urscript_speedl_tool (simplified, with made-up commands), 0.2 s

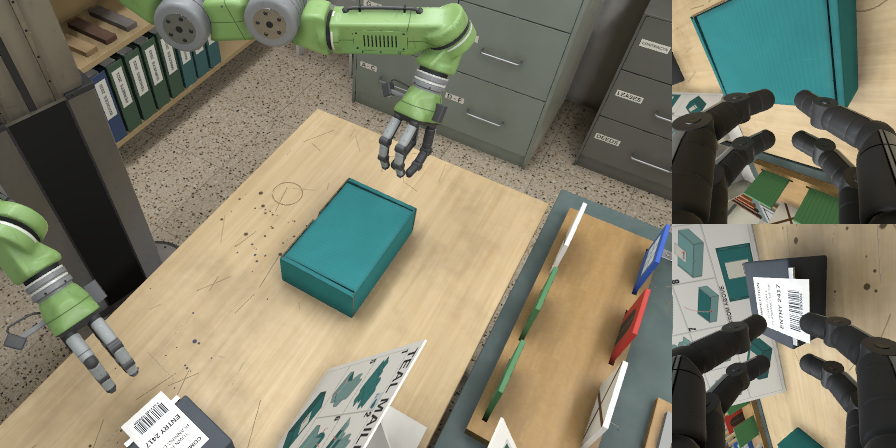R -314 791 360, 54 64 -54, -45 77 46, 24, tips 18 -20 146, 18 20 147, -18 21 146, -18 -20 147. L 128 753 762, -29 83 -47, 64 54 55, 14, tips 18 15 147, 18 -15 146, -18 -15 147, -18 15 146. Base. Camera 934, 1 77 64, 100 -1 0

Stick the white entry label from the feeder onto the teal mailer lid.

right: speedl(in_tool([-0.011, -0.003, 0.005, -0.01, 0.01, -0.01]), a=5)
right: rq_move(206)
right: set_thumb([0.000, 0.000, 0.000])
right: set_index([0.000, 0.000, 0.000])
right: set_middle([0.000, 0.000, 0.000])
right: set_ring([0.000, 0.000, 0.000])
left: speedl(in_tool([-0.004, 0.014, 0.001, 0.01, 0.00, 0.00]), a=5)
left: rq_move(228)
left: set_thumb([0.000, 0.000, 0.000])
left: set_index([0.000, 0.000, 0.000])
left: set_middle([0.000, 0.000, 0.000])
left: set_ring([0.000, 0.000, 0.000])
set_base([0.001, 0.000, 0.00])
